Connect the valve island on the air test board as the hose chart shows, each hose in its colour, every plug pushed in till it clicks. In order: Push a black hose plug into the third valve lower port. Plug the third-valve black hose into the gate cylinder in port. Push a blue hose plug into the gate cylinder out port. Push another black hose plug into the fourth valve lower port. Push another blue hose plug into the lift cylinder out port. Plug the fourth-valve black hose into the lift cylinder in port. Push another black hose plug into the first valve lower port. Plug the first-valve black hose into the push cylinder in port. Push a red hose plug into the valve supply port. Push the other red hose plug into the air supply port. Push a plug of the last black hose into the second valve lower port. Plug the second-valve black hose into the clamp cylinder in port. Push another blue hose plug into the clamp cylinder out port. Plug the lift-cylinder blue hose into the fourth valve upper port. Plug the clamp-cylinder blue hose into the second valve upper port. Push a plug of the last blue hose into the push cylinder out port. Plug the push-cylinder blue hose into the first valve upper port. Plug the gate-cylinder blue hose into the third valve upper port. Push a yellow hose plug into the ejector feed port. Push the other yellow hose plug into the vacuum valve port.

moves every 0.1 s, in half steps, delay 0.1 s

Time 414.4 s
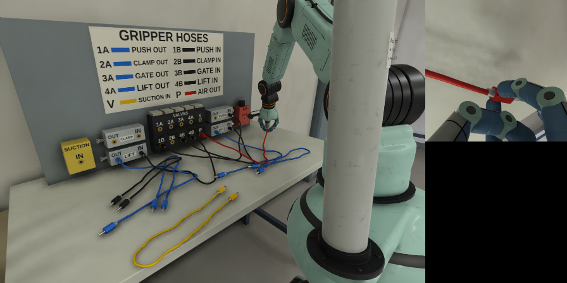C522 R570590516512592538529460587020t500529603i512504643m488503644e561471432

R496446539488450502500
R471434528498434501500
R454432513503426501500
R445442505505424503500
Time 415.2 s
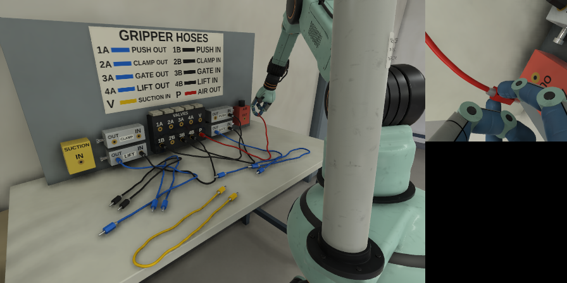C522 R559574524479592534452461578019t500529603i512504643m488503644e566469431

R460546507508486506500
R456526508
R472512505
hold
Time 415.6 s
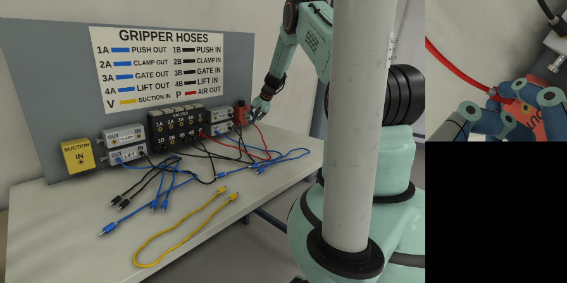C522 R550584526471589536444454569019t500528603i512504643m488503644e565475435

hold
hold
R501496510
R504492520
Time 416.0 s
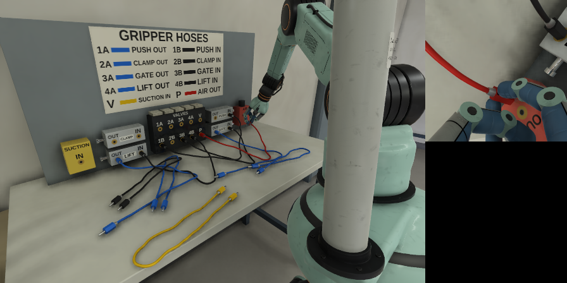C522 R549584526471589536445454569019t500529603i512504643m488503644e564475435

R506494523
R503496522
R501498515
hold
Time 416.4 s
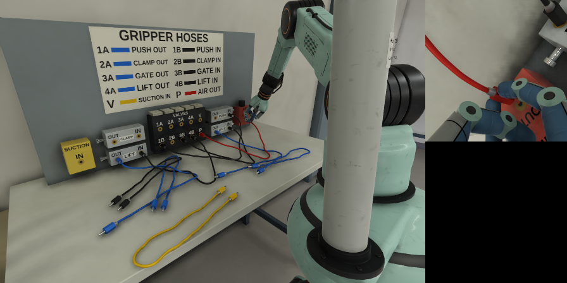C522 R550583531471589536444454569019t500529603i512504643m488503644e565478437

R500500500
hold
hold
R499502503
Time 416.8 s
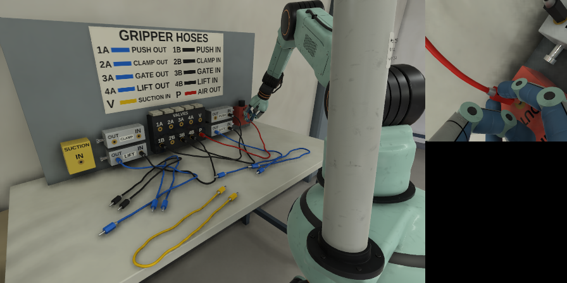C522 R550583531471589536444454569019t500528603i512504643m488503644e565479437

R500504506
R498504507499500498500
R500502506
R499502504
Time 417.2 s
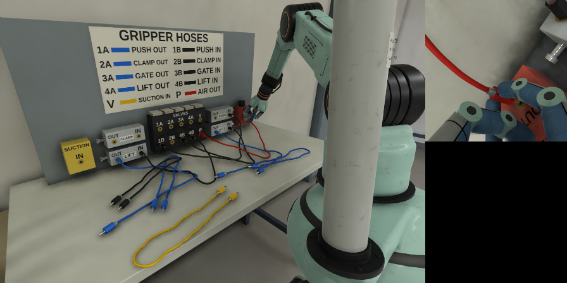C522 R550584532472589536444454569019t500529603i512504643m488503644e565480437

R499502504
R499502504
R499502504
R499502504
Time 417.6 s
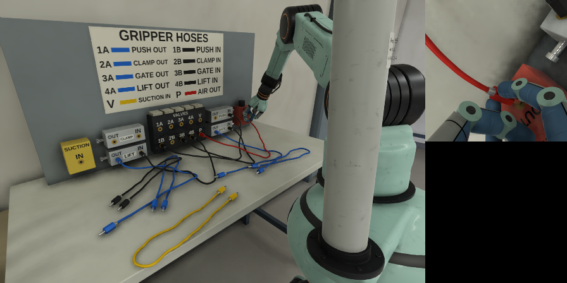C522 R550584533472589536444455569019t500528603i512504643m488503644e565481438

R499502504
R500500500
hold
hold
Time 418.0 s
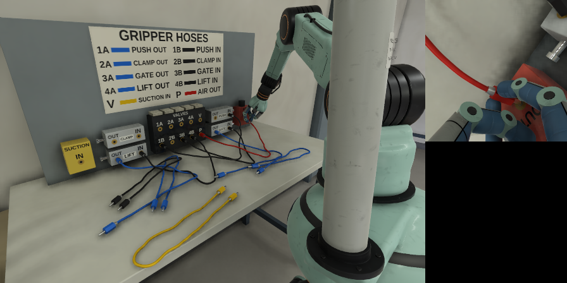C522 R550584534472589536444454569019t500529603i512503643m489503644e565482438

hold
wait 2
R499496503500498500500
R499492504500496500500
R501488504500496500500
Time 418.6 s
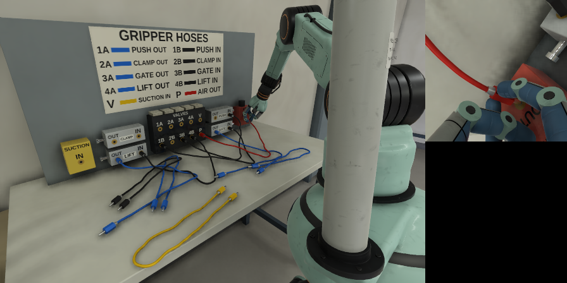C522 R550584534472589536444454569019t500528603i512503643m489503644e565482438

R501486504500496500500
R501490502500496500500
hold
hold
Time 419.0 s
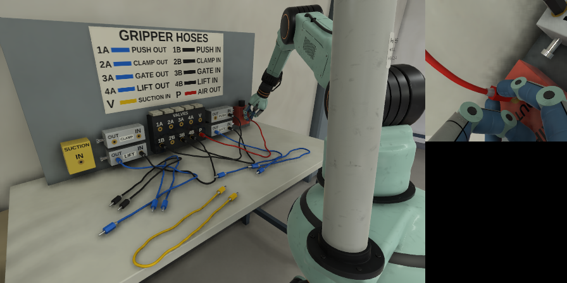C522 R550582534471589535441455567019t500529603i513503644m488502644e565481438

hold
hold
hold
hold
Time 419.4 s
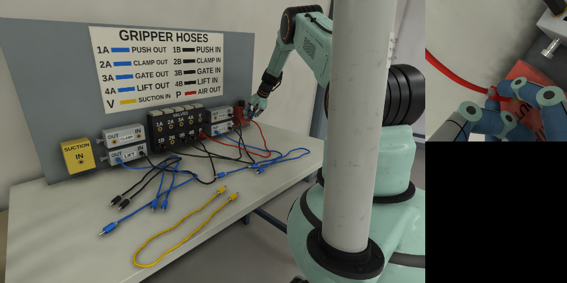C522 R550582534471589534441455567020t500529603i513502644m488502644e565481438

hold
hold
hold
hold
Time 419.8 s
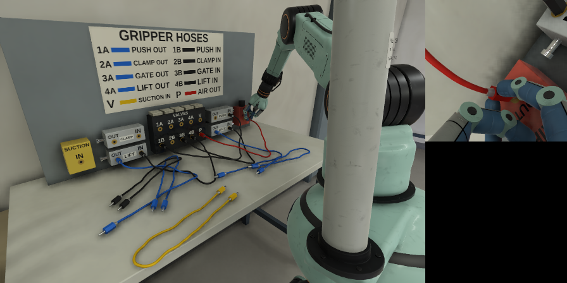C522 R550582534471589535441455567019t500528603i513502644m488502644e565481438

hold
hold
R499498503494500496500
R497498505489500491500
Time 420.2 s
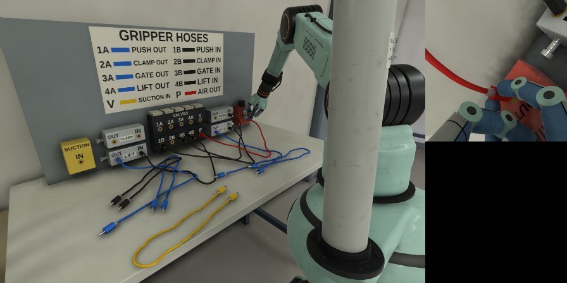C522 R550582534471589535441455567020t500529603i513503644m488502644e565481438

R494498508491502492500
R493498511
R491498511
R489498512
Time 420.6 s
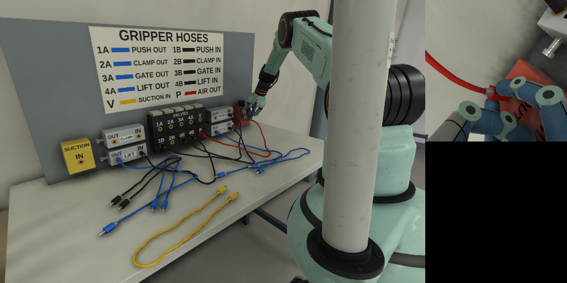C522 R549581535475592529440461570019t500529603i513501643m489501643e564485439

R487498513500500500500
R489500512
R490500509
hold
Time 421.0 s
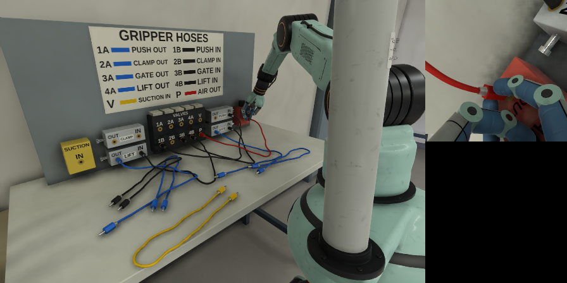C522 R548581537475592529440462570019t500529603i513498642m489499642e563487440

R498500501
R503500497
hold
hold
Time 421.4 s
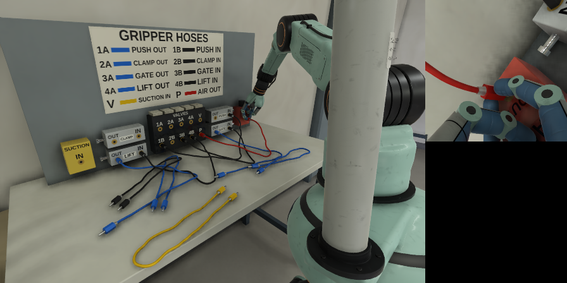C522 R548581537475592529440462570019t500529603i513499643m489500643e563486440

hold
Ri505503499m494504499
Rt500499497i506504499
Ri506504499m494503499
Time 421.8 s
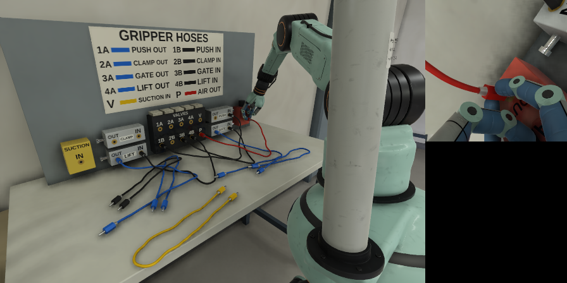C522 R548581537475592529440462570020t500528603i513500643m488501643e563486440

Ri507505500m493505500
Rt500500499i505507503m494506503
Ri502506504m496506504
Rt500500501i499504503m500504503
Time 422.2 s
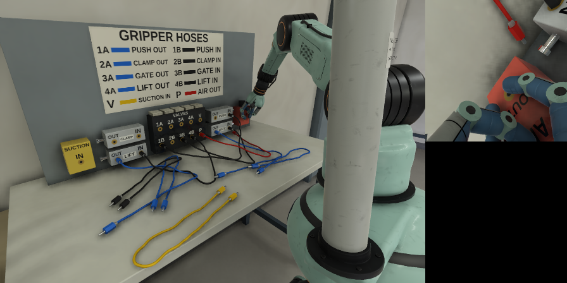C522 R548581537475592529440461570031t500528600i521506642m481507642e563486440

Ri498502502m501502502
Rt500500502m502502502
Rm502502502
Rt500501502m502503502
Rm502503501
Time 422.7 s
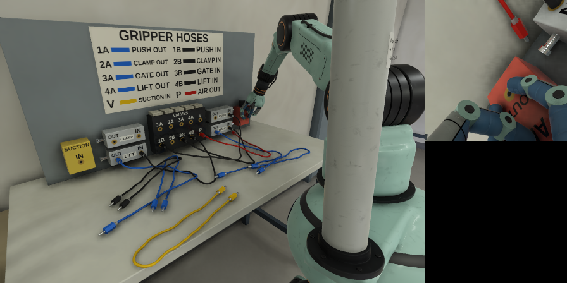C522 R548581537475592529440461570033t500528601i520511646m480511647e563486440

R503500495m502502499
R518496473m501502498
R537492446498504501500m499500498
R545488418492520496500m498499499
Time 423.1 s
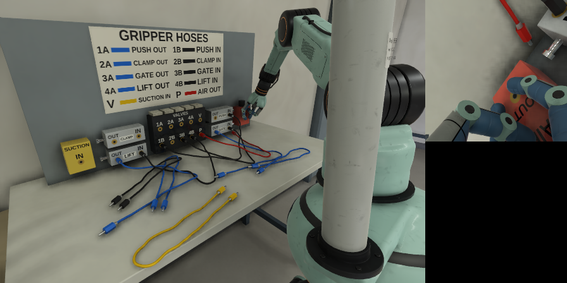C522 R551581533475592529440461570033t500529603i520511646m482513646e564483439

R537492395483536493500m498498500
R510498383480544492500m499499501
R487504382482546489500
R466510391486540490500
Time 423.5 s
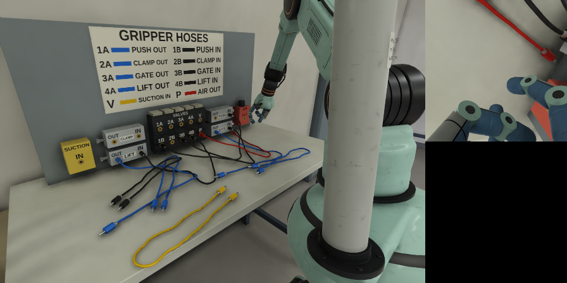C522 R556580510486596525461471587034t500529603i520511646m480512646e563466429

R454516406489528493500
R453516427492516496500
R459514446
R478508471
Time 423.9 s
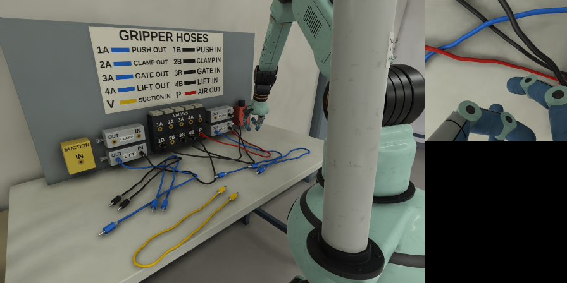C522 R546583491494598521476478595034t500529603i520511646m480512647e556457420

R493502492
R500500500
hold
R502504499
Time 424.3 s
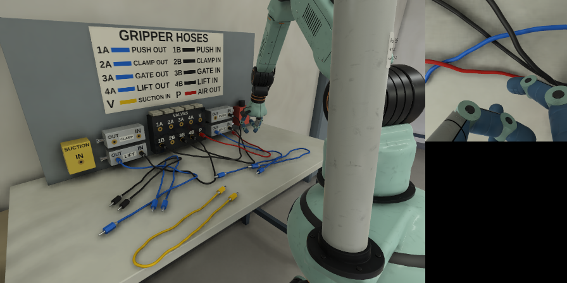C522 R545583488494598521476479595034t500529603i520511646m480512647e554456419

R511522494499500498500
R519544487
R519554487
R514552491
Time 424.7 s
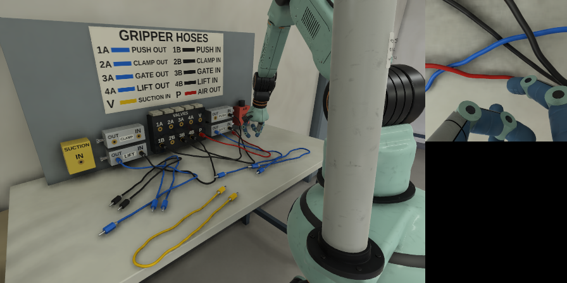C522 R547590487495598520476479595034t500529603i520511646m480512647e554458421

R509544495497500499500
R506532498
R517518507500500500500
R530506515
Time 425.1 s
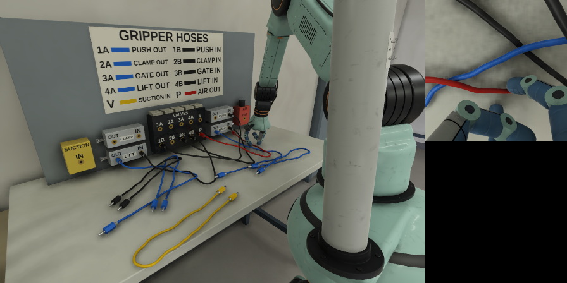C522 R550598486496598519476481595034t500529603i520511646m480512647e554464426

R542500518
R546498519
R548498518
R550500517
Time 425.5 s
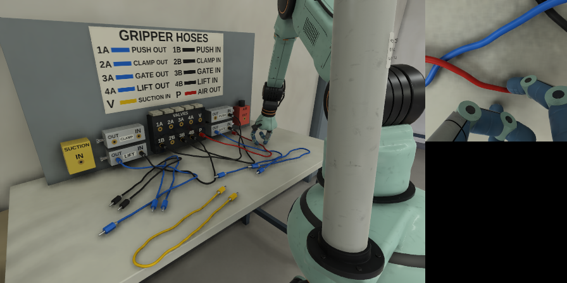C522 R559599490495598519476480595034t500529603i520511646m480512647e559466428

R551500515
R552500512
R552500510
R549500509
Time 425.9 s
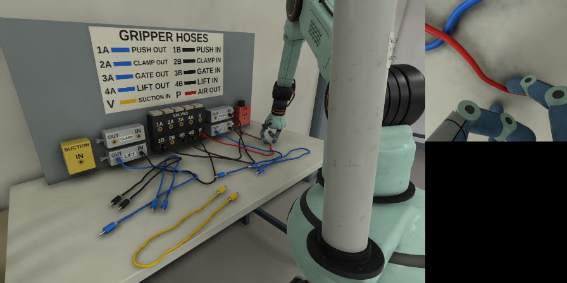C522 R570599493495598519476480595034t500529603i520511646m480512647e566467430

R547500508
R538496507
R513478506
R490456509
